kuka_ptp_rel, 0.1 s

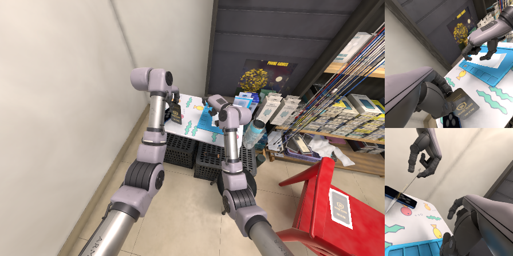R joints 41 -9 84 20 -62 -25, 737 -111 650, 47 25 -85, 75 40 53, 17, tips 15 24 109, 23 69 109, 5 43 74, -11 40 66, -27 37 60. L joints 65 -16 60 7 -90 -19, 718 65 705, 1 -1 -100, -83 55 -2, 9, tips 15 -35 124, 22 -59 125, 5 -59 125, -11 -40 65, -27 -38 59. Torso joints 45. Base. Head -3 53. Camera 234 -4 1149, 60 -3 -80, -5 -100 0

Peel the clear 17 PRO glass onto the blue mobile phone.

L: PTP_REL {A1 0.59, A2 0.16, A3 -0.41, A4 0.22, A5 -0.15, A6 0.07}
L: GRIP(8.7)
